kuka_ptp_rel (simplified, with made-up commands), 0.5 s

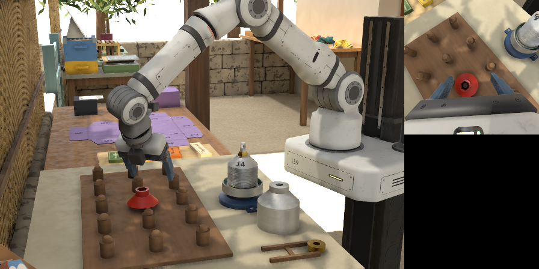R joints 1 49 80 -19 76 -31, 613 -79 89, -39 -31 -87, -63 78 1, 89. Torso joints 509. Camera 1128 961 511, -52 -81 -27, -84 54 -1

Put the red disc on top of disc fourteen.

PTP_REL {A1 0.49, A2 4.33, A3 -5.16, A4 -0.13, A5 0.67, A6 -0.67}
GRIP(89.1)
